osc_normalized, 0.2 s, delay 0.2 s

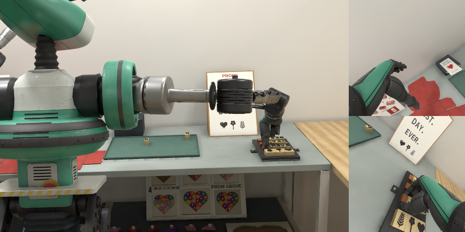R 388 -662 29, 0 2 -100, 100 -2 0, 12, tips 15 28 125, 15 64 126, 7 45 63, -10 43 56, -22 42 50. L 587 51 401, 0 0 -100, -100 0 0, 96, tips 15 12 123, 21 -106 124, 4 -106 125, -13 -107 122, -28 -104 102. Base. Camera -1196 -367 551, 97 2 -25, 1 -100 -4

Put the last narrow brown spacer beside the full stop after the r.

[0.000, 0.000, 0.000, 0.000, 0.000, 0.000, 0.71, -0.002, -0.028, 0.004, -0.005, 0.028, 0.004, 0.000, 0.000, 0.000, 0.000, 0.000, 0.000, 0.000, 0.000, 0.000, 0.000, 0.000, 0.000, 0.000, 0.000, 0.000, -1.00, 0.000, 0.000, 0.000, 0.000, 0.000, 0.000, 0.000, 0.000, 0.000, 0.000, 0.000, 0.000, 0.000, 0.000, 0.000, 0.000, 0.000, 0.000]
